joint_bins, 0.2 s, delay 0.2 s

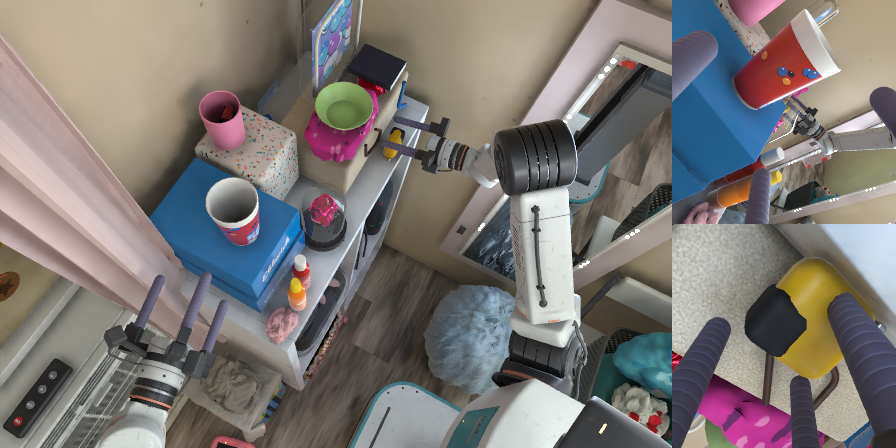R joints 146 24 -52 120 148 -93 -36, 545 -598 56, 98 3 -21, -21 0 -98, 73. L joints 117 49 74 100 9 -31 0, 658 -10 295, 26 -96 -11, -37 -20 91, 116. Torso joints 824. Camera 375 87 1094, 16 -36 -92, -88 -48 4

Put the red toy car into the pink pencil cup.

143 111 114 143 118 122 141 139 128 128 128 127 128 128 128 255 127
